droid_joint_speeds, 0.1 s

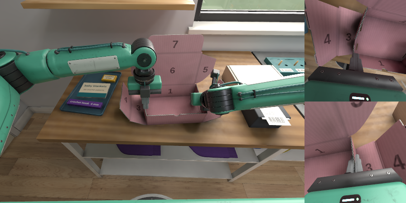R joints 103 49 -123 129 33 -66 99, 568 -208 37, 70 2 -72, 3 -100 0, 2. L joints 88 23 -86 106 94 -94 87, 490 20 84, -10 0 -100, 5 -100 -1, 0. Torso joints 507. Base. Head -1 49. Camera 132 -2 515, 66 -1 -75, -1 -100 0

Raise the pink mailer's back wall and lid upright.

[0.00, 0.00, 0.00, 0.00, 0.00, 0.00, 0.00, 1.00, 0.00, 0.00, 0.00, 0.00, 0.00, 0.00, 0.00, 1.00, 0.000, 0.000, 0.000, 0.00, 0.00, 0.00]
